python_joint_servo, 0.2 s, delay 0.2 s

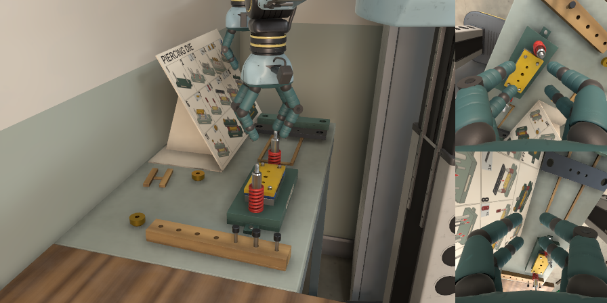R joints 86 57 -97 129 -99 83 72, 360 -171 1042, 0 0 -100, -100 -1 0, 20, tips 18 -18 131, 19 18 131, -19 18 131, -19 -19 131. L joints 89 58 -111 135 -106 76 94, 323 182 1000, 0 3 -100, 96 27 0, 38, tips 19 27 131, 19 -27 131, -19 -27 131, -19 27 131. Torso joints 832. Base. Camera 376 906 1273, 2 -92 -40, -100 -2 -1
right.servo_j([1.496, 0.999, -1.697, 2.259, -1.727, 1.446, 1.261])
right.gripper.move(0.020)
right.move_thumb(0.018, -0.018, 0.131)
right.move_index(0.019, 0.018, 0.131)
right.move_middle(-0.019, 0.018, 0.131)
right.move_ring(-0.019, -0.019, 0.131)
left.servo_j([1.562, 1.019, -1.946, 2.350, -1.854, 1.333, 1.638])
left.gripper.move(0.038)
left.move_thumb(0.019, 0.027, 0.131)
left.move_index(0.019, -0.027, 0.131)
left.move_middle(-0.019, -0.027, 0.131)
left.move_ring(-0.019, 0.027, 0.131)
torso.move(0.832)
base.move(0.000, 0.000, 0.000)

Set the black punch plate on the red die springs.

right.servo_j([1.379, 1.166, -1.850, 2.419, -1.972, 1.331, 0.766])
right.gripper.move(0.058)
right.move_thumb(0.018, -0.037, 0.131)
right.move_index(0.019, 0.037, 0.131)
right.move_middle(-0.019, 0.037, 0.131)
right.move_ring(-0.019, -0.037, 0.131)
left.servo_j([1.541, 1.163, -1.996, 2.232, -1.895, 1.317, 1.391])
left.gripper.move(0.024)
left.move_thumb(0.019, 0.020, 0.131)
left.move_index(0.019, -0.019, 0.131)
left.move_middle(-0.019, -0.019, 0.131)
left.move_ring(-0.019, 0.019, 0.131)
